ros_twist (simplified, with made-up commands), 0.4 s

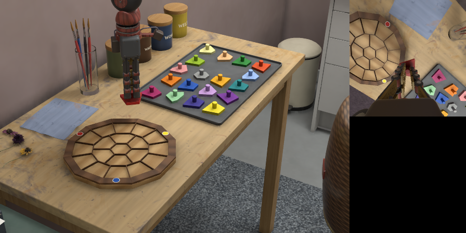R 752 -73 956, 0 -1 -100, 38 -92 1, 12. Base. Camera 339 1233 1721, 18 -83 -53, -98 -21 0

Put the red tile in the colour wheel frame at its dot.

twist: {linear: {x: 0.132, y: 0.221, z: 0.002}, angular: {x: -0.01, y: 0.01, z: 1.41}}
gripper: {position: 0.000}
cmd_vel: {linear: {x: 0.000, y: 0.000}, angular: {z: 0.000}}
